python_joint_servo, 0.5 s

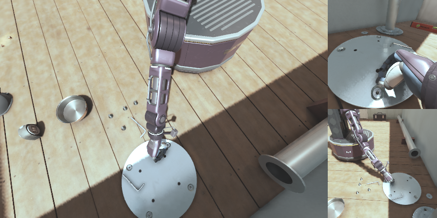R joints 15 29 23 27 59 -9 7, 432 -532 11, 53 16 -83, 28 -96 0, 2, tips 15 28 90, 15 48 91, 5 36 58, -8 35 51, -18 34 46. Torso joints 60. Camera 401 -504 555, -25 18 -95, 59 80 0
arm.servo_j([0.268, 0.500, 0.395, 0.471, 1.035, -0.161, 0.127])
arm.gripper.move(0.002)
arm.move_thumb(0.015, 0.028, 0.090)
arm.move_index(0.015, 0.048, 0.091)
arm.move_middle(0.005, 0.036, 0.058)
arm.move_ring(-0.008, 0.035, 0.051)
arm.move_little(-0.018, 0.034, 0.046)
torso.move(0.060)

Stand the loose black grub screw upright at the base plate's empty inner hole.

arm.servo_j([0.338, 0.520, 0.373, 0.319, 1.596, -0.139, -0.452])
arm.gripper.move(0.000)
arm.move_thumb(0.015, 0.030, 0.089)
arm.move_index(0.015, 0.046, 0.090)
arm.move_middle(0.005, 0.036, 0.057)
torso.move(0.061)
